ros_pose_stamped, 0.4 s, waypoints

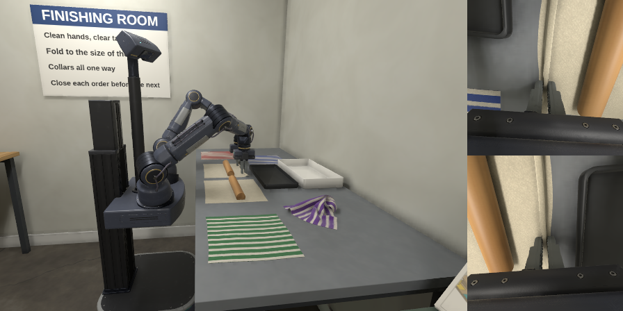R 495 79 13, 1 0 -100, 100 0 1, 8. L 495 240 13, 0 0 -100, -100 0 0, 8. Base. Camera 246 -1209 401, 14 96 -22, 99 -14 1
right_pose: {position: {x: 0.4948, y: 0.0790, z: 0.0131}, orientation: {x: 0.706, y: 0.708, z: 0.002, w: 0.002}}
right_gripper: {position: 0.0077}
left_pose: {position: {x: 0.4951, y: 0.2399, z: 0.0131}, orientation: {x: -0.708, y: 0.706, z: -0.002, w: 0.001}}
left_gripper: {position: 0.0077}
base: {forward: 0.0000, left: 0.0000, turn_left: 0.000}

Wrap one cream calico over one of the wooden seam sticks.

right_pose: {position: {x: 0.4898, y: 0.0787, z: 0.0104}, orientation: {x: 0.706, y: 0.708, z: 0.001, w: 0.002}}
right_gripper: {position: 0.0079}
left_pose: {position: {x: 0.4892, y: 0.2399, z: 0.0103}, orientation: {x: -0.708, y: 0.706, z: 0.000, w: -0.001}}
left_gripper: {position: 0.0080}
base: {forward: 0.0000, left: 0.0001, turn_left: 0.000}
